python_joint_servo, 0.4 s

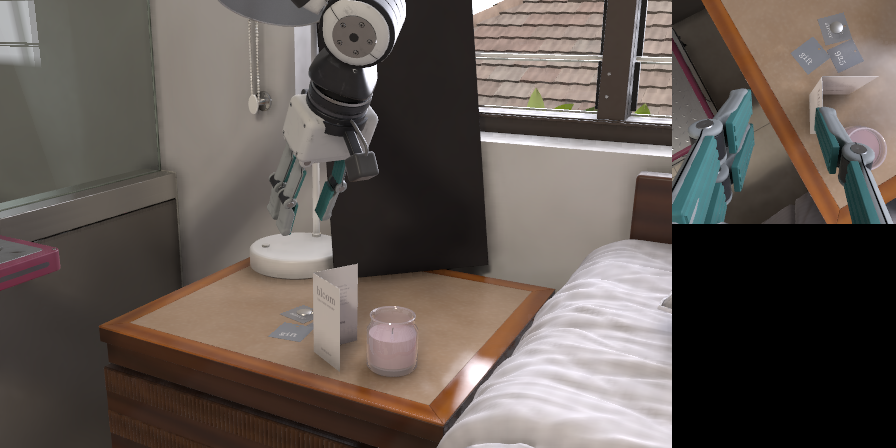R joints 91 39 29 104 9 60 -131, 579 -374 220, 27 45 -85, 87 -50 1, 44. Torso joints 279. Camera -110 -819 434, 83 49 -27, 50 -86 0
arm.servo_j([1.586, 0.676, 0.501, 1.810, 0.165, 1.050, -2.290])
arm.gripper.move(0.044)
torso.move(0.279)

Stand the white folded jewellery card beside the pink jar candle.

arm.servo_j([1.616, 0.662, 0.498, 1.824, 0.161, 1.067, -2.316])
